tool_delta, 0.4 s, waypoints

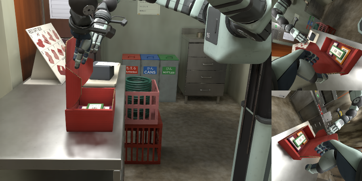R -150 175 1029, -28 96 -1, -3 -2 -100, 50, tips 13 8 105, 17 71 106, 3 70 105, -10 71 102. L -160 171 775, -28 96 1, -2 0 -100, 50, tips 12 -9 104, 18 -70 105, 3 -71 105, -10 -71 102. Base. Camera 1244, 1 31 95, 100 -2 0

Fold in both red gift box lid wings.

R496518499502500498501t500500500i500500500m500501500r500500500 L499501500500500499501t500501500i500500500m500500500r500499500 B500500500
